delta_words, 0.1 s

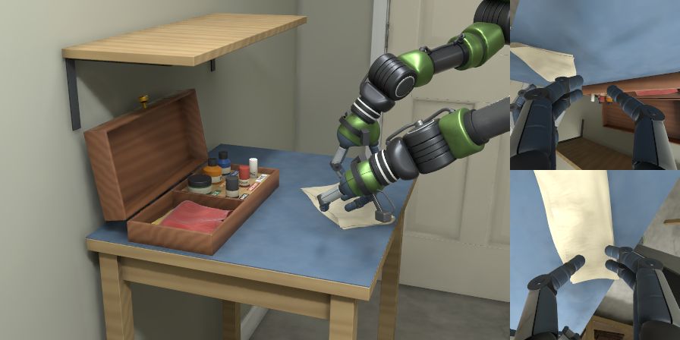R 222 480 1311, 7 98 17, 98 -10 19, 29, tips 0 -23 145, 12 22 147, -12 22 147. L 157 472 1149, -33 67 66, -89 1 -45, 34, tips 0 26 145, 12 -25 146, -12 -25 146. Base. Camera 559, 0 33 94, 100 0 0

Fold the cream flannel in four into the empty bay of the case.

R right 29 down 9 near 22 tipaway 1 ccw 4 open 1t500500500i500500500m500500500 L right 0 tipaway 0t500500500i500500500m500500500 B500500500
